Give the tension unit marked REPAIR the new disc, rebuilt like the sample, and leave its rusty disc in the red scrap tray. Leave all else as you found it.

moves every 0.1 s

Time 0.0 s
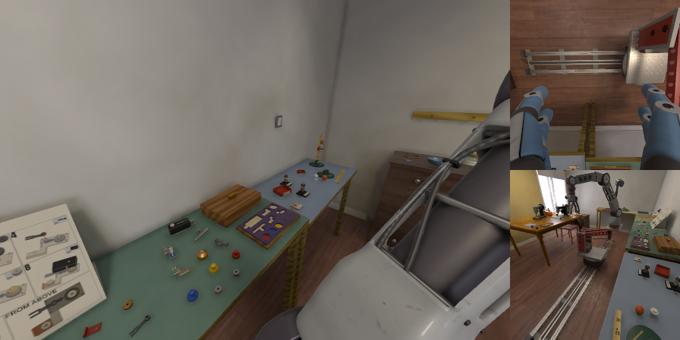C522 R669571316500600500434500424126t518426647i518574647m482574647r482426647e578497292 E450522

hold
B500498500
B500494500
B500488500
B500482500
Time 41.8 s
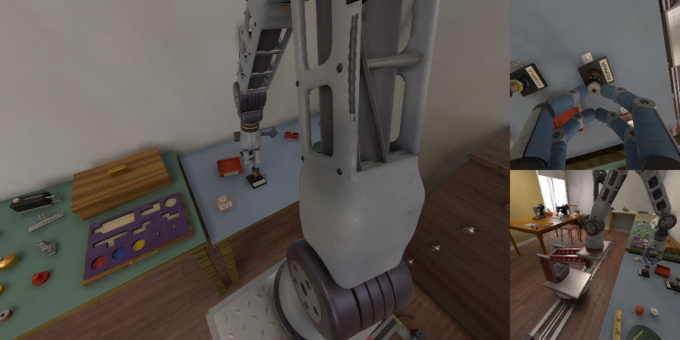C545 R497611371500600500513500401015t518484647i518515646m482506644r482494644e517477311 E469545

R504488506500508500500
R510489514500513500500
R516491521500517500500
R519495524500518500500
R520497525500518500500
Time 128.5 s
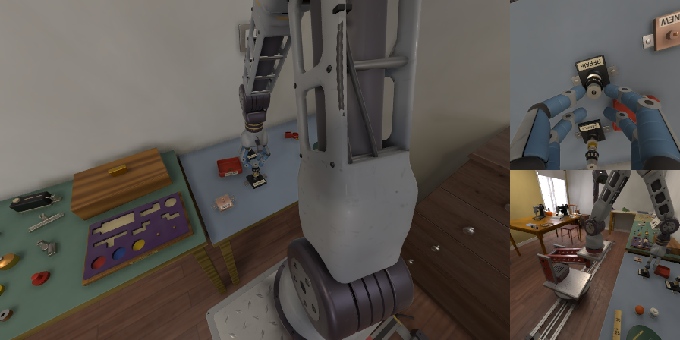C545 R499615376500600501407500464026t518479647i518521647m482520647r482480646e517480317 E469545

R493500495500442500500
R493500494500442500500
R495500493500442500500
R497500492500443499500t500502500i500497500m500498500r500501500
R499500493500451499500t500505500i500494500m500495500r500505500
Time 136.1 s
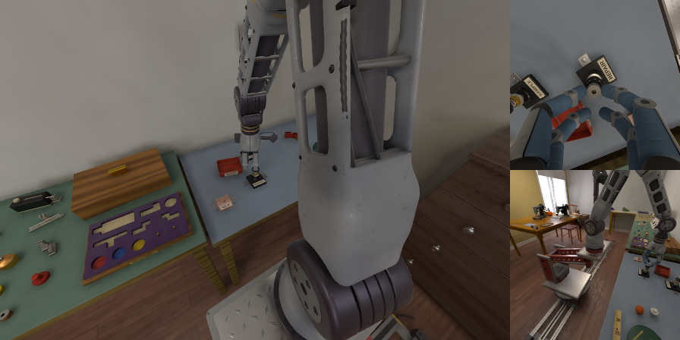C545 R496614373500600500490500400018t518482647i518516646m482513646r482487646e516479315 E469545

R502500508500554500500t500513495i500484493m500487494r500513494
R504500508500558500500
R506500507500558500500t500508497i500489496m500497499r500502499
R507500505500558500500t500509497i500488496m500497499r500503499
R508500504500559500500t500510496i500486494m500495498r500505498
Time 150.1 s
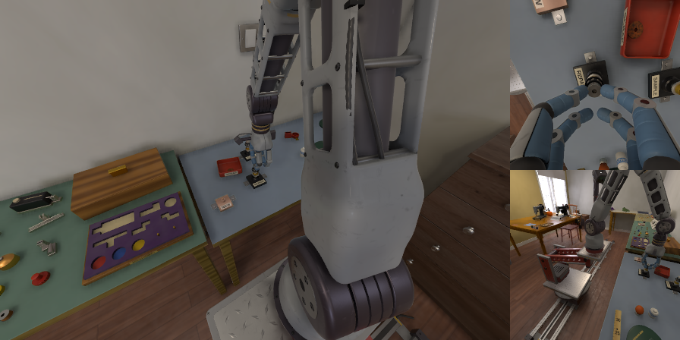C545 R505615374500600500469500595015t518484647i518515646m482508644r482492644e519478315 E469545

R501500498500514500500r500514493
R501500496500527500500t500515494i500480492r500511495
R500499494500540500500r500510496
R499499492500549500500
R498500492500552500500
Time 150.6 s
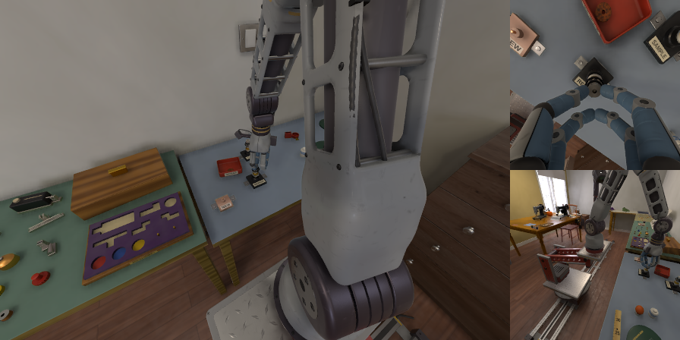C545 R505615371500600500535500594014t518485646i518515647m482505643r482494643e520478314 E469545

R497500493500552500500
R495500494500553500500
R494500495500553500500
R493500496500553500500
R492500497500553500500
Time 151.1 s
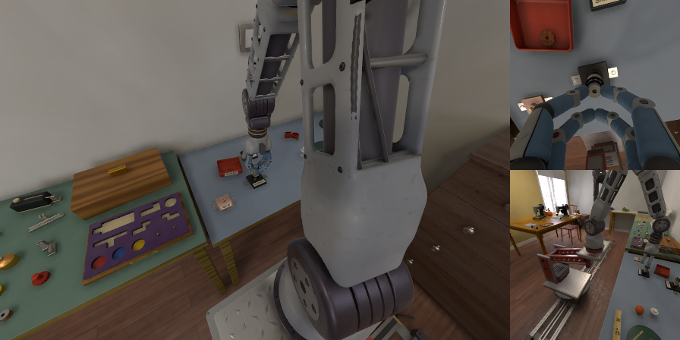C545 R502615368500600499598500522014t518485646i518515647m482505643r482494643e518477312 E469545

R492500499500553500500
R492500501500553500500
R492500502500553500500
R493500503500551500500
R495500504500544500500
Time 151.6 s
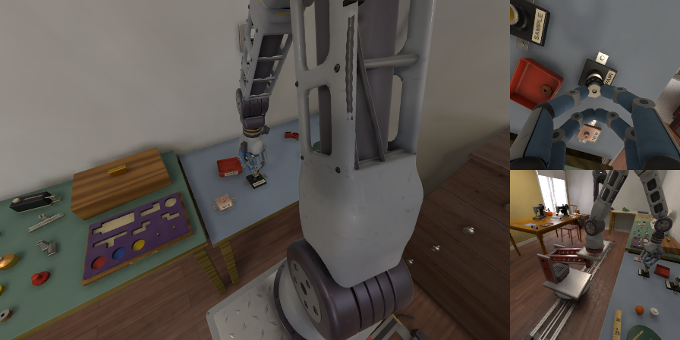C545 R498615369500600499574500432014t518485647i518515647m482505643r482494643e516478313 E469545

R496500504500535500500
R498500502501521500500
R501500499500490500500
hold
hold
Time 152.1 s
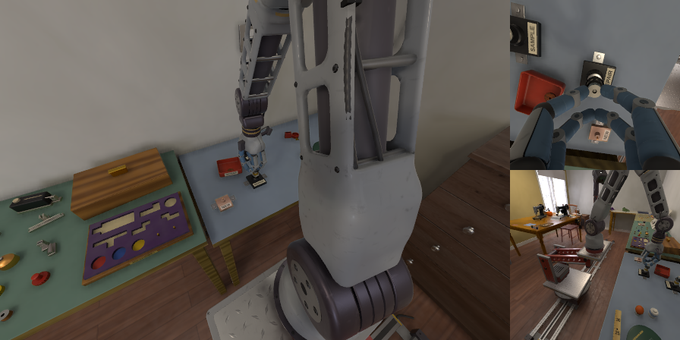C545 R498615369500600499567499426014t518485646i518515647m482505643r482494643e516478313 E469545

hold
R500500500500500500500
Rt500508497i500489496m500494498r500506498
Rt500501500i500499500m500499500r500501500
Rt500499500i500501500m500501500r500499500
hold
Rt500499499i500500499m500501499r500499499
Ri500501500
Rt500496500i500504500m500504500r500496500
Rt501492500i500508500m500512502r500488502
Ri500508500m500515503r500486503
Ri500505500m500513503r500488503
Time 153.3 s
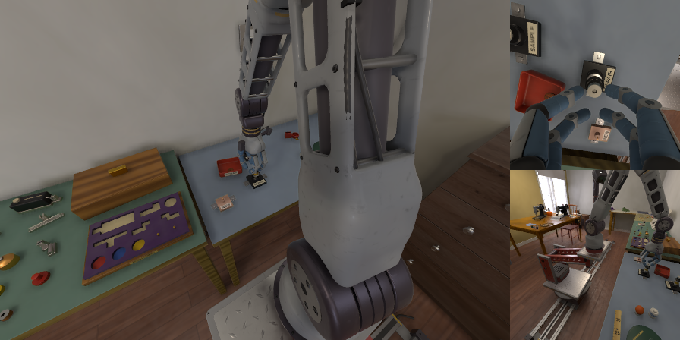C545 R498615369500600499567499425031t518476646i518523647m482516645r482483645e516478313 E469545

Rm500508502r500493502
Rm500504501r500496501
R500498500t500498500i500503499m500505500r500495500
R500494500t500494500i500506500m500508500r500493500
R500489500t500491500i500509500m500510500r500490500
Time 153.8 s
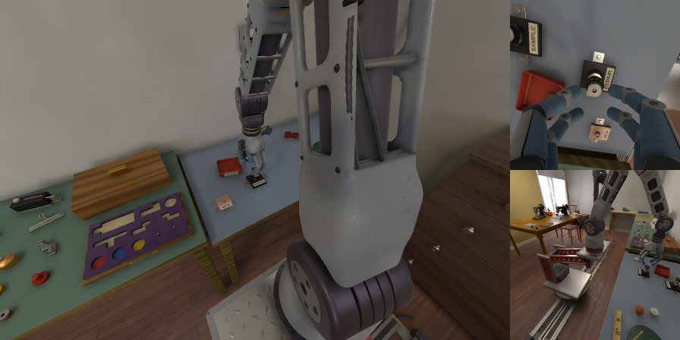C545 R498614369500600499567500425039t519473646i518527647m482527646r482473647e516477312 E469545

R500483500t500490500i500510500m500511500r500489500
R501477499
R502471498i500505500
R503468495
R505469490
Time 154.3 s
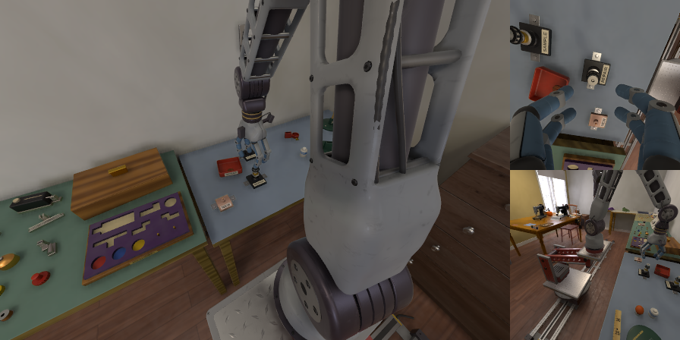C545 R498600368500600500567500425059t519463646i518537647m482537646r482463647e520473302 E469545

R507473488
R506480490
R504488494
hold
hold
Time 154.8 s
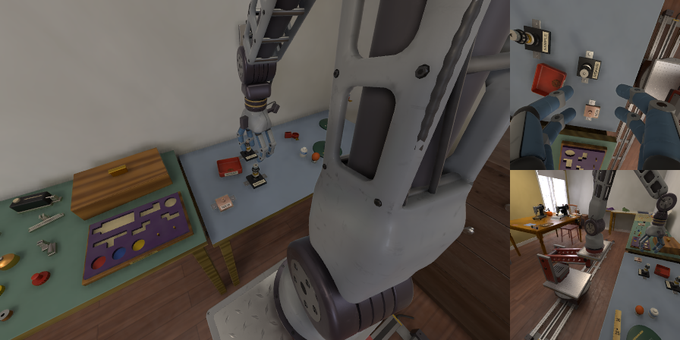C545 R501591364500600500567500425059t519463646i518538647m482537646r482463647e524470293 E469545

hold
hold
hold
hold
hold
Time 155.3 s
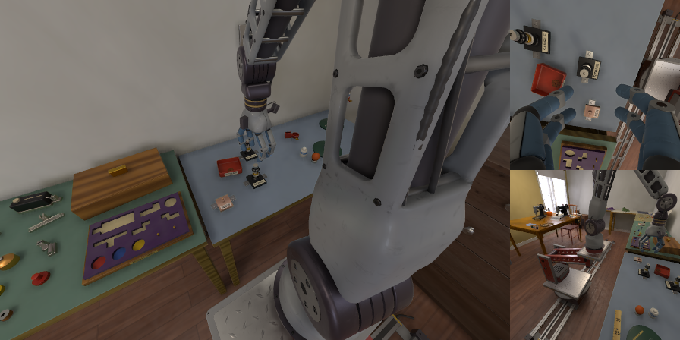C545 R501591364500600499567499425059t519463646i518538647m482537646r482463647e523470293 E469545

hold
hold
hold
hold
hold
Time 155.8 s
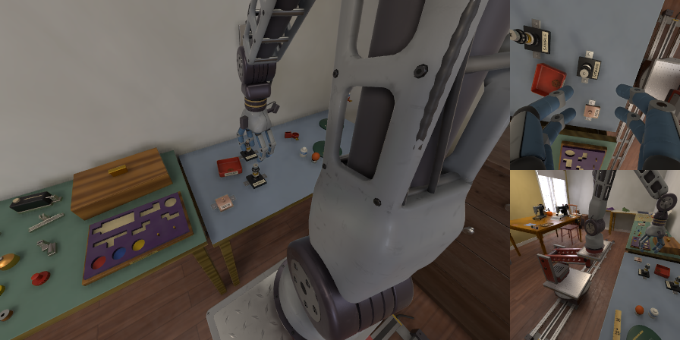C545 R501591364500600499567499425059t519463646i518538647m482537646r482463647e523470293 E469545

done
